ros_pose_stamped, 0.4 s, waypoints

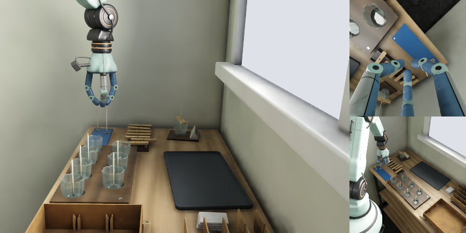R 322 256 135, 0 -1 -100, -25 97 -1, 15, tips 0 -15 146, 13 8 146, -14 8 146. Base. Camera 475 -847 390, 6 96 -26, 100 -5 4
pose: {position: {x: 0.3220, y: 0.2564, z: 0.1346}, orientation: {x: 0.126, y: -0.992, z: 0.004, w: 0.001}}
gripper: {position: 0.0149}
thumb: {thumb_x: 0.0000, thumb_y: -0.0153, thumb_z: 0.1461}
index: {index_x: 0.0132, index_y: 0.0082, index_z: 0.1461}
middle: {middle_x: -0.0135, middle_y: 0.0077, middle_z: 0.1461}
base: {forward: 0.0000, left: 0.0000, turn_left: 0.000}

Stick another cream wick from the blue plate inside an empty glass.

pose: {position: {x: 0.3249, y: 0.3423, z: 0.1223}, orientation: {x: 0.172, y: -0.985, z: 0.000, w: 0.000}}
thumb: {thumb_x: 0.0000, thumb_y: -0.0154, thumb_z: 0.1461}
index: {index_x: 0.0129, index_y: 0.0081, index_z: 0.1460}
middle: {middle_x: -0.0136, middle_y: 0.0078, middle_z: 0.1461}
